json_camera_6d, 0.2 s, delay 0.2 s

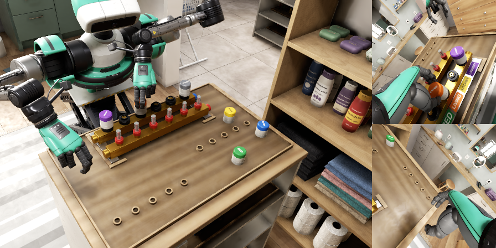R -301 103 893, -6 75 66, 85 39 -37, 55, tips 14 12 124, 24 81 125, 6 81 125, -10 40 66, -22 39 60. L -164 -82 1172, -7 75 65, -14 -66 74, 35, tips 14 -22 124, 24 -71 125, 7 -73 125, -10 -43 56, -22 -42 51. Base. Camera 1707, 6 -75 -66
{"right": {"position": [-0.301, 0.103, 0.893], "rotation": [0.531, -0.538, 0.654, 0.845, 0.390, -0.365], "gripper": 0.055, "thumb": [0.014, 0.012, 0.124], "index": [0.024, 0.081, 0.125], "middle": [0.006, 0.081, 0.125], "ring": [-0.010, 0.040, 0.066], "little": [-0.022, 0.039, 0.060]}, "left": {"position": [-0.164, -0.082, 1.172], "rotation": [-0.988, 0.041, -0.149, -0.139, -0.656, 0.741], "gripper": 0.035, "thumb": [0.014, -0.022, 0.124], "index": [0.024, -0.071, 0.125], "middle": [0.007, -0.073, 0.125], "ring": [-0.010, -0.043, 0.056], "little": [-0.022, -0.042, 0.051]}, "base": [0.000, 0.000, 0.000]}

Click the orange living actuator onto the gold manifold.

{"right": {"position": [-0.300, 0.104, 0.893], "rotation": [0.531, -0.539, 0.654, 0.845, 0.391, -0.365], "gripper": 0.055, "thumb": [0.015, 0.011, 0.124], "index": [0.024, 0.081, 0.125], "middle": [0.006, 0.082, 0.125], "ring": [-0.010, 0.040, 0.066], "little": [-0.021, 0.039, 0.060]}, "left": {"position": [-0.165, -0.085, 1.170], "rotation": [-0.989, 0.039, -0.143, -0.133, -0.662, 0.738], "gripper": 0.019, "thumb": [0.021, -0.071, 0.101], "index": [0.021, -0.046, 0.116], "middle": [0.006, -0.047, 0.114], "ring": [-0.010, -0.044, 0.055], "little": [-0.021, -0.041, 0.052]}, "base": [0.000, 0.000, 0.000]}
